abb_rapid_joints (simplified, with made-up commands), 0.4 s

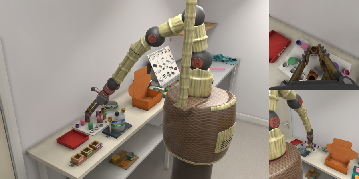R joints -26 14 97 35 -80 -14 -118, 605 359 63, 40 47 -79, 76 -65 0, 29. Torso joints 375. Base. Camera -751 1131 913, 69 -60 -40, -65 -76 1
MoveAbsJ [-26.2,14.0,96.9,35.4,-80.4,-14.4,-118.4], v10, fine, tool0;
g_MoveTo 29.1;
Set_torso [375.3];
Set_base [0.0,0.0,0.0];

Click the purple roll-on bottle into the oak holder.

MoveAbsJ [-26.1,13.6,96.8,35.8,-80.5,-14.4,-118.3], v10, fine, tool0;
g_MoveTo 0.0;
Set_base [0.0,0.2,0.0];
